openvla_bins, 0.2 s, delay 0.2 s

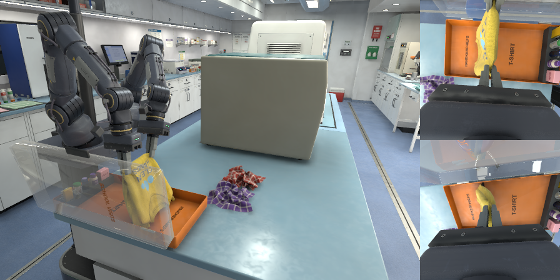R -268 96 834, 2 97 24, -92 -7 39, 7. L -217 51 956, -12 99 -9, -92 -8 38, 5. Base. Camera 579, 2 -94 -34

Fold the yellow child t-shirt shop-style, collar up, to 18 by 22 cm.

114 136 137 127 129 125 14 114 136 137 127 129 125 0 128 128 128
